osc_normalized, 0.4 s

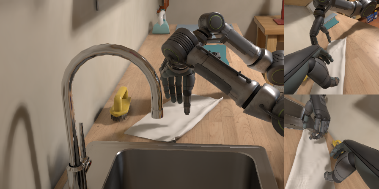R 719 -261 85, 13 8 -99, 79 59 15, 60, tips 17 17 148, 25 95 149, 5 95 149, -15 95 145, -33 97 130. L 694 -81 84, -4 -5 -100, -15 99 -5, 60, tips 18 -17 148, 25 -95 149, 5 -95 149, -15 -95 145, -33 -98 130. Camera 653 1013 527, 15 -92 -35, -99 -14 -4

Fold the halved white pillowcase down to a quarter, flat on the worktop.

[0.125, 0.127, -0.063, -0.093, 0.096, 0.379, -0.06, 0.000, 0.000, 0.000, 0.000, 0.000, 0.000, 0.000, 0.000, 0.000, 0.000, 0.000, 0.000, 0.000, 0.000, 0.000, -0.078, -0.182, -0.059, 0.047, -0.044, -0.433, -0.05, 0.000, 0.000, 0.000, 0.000, 0.000, 0.000, 0.000, 0.000, 0.000, 0.000, 0.000, 0.000, 0.000, 0.000, 0.000]
